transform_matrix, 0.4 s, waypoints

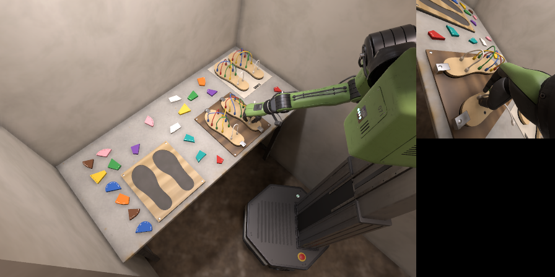R 333 -330 55, 4 -14 -99, 99 -11 6, 8, tips 15 31 124, 15 63 125, 6 44 74, -10 40 66. Base. Camera 468 384 1105, 5 -49 -87, -99 -11 1
matrix: 0.112 0.993 0.040 0.333 0.984 -0.106 -0.144 -0.330 -0.139 0.056 -0.989 0.055; gripper: 0.008; thumb: 0.015 0.031 0.124; index: 0.015 0.063 0.125; middle: 0.006 0.044 0.074; ring: -0.010 0.040 0.066
base: 0.000 0.000 0.000

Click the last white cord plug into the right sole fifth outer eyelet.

matrix: 0.103 0.994 0.033 0.337 0.987 -0.098 -0.129 -0.295 -0.125 0.046 -0.991 0.104; gripper: 0.007; thumb: 0.016 0.031 0.124; index: 0.015 0.062 0.125
